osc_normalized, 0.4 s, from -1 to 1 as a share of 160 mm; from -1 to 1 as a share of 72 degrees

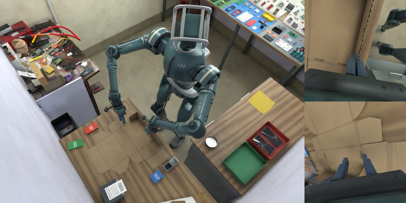R 504 -73 68, 13 43 -89, -6 -90 -44, 38. L 395 119 51, -1 -14 -99, -100 7 0, 2. Base. Camera 827 578 1503, -35 -38 -86, -75 66 2

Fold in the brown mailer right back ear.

[0.286, -0.302, 0.057, 0.108, -0.047, -0.018, -0.18, 0.000, 0.000, 0.000, 0.000, 0.000, 0.000, 1.00, 0.000, 0.000, 0.000]
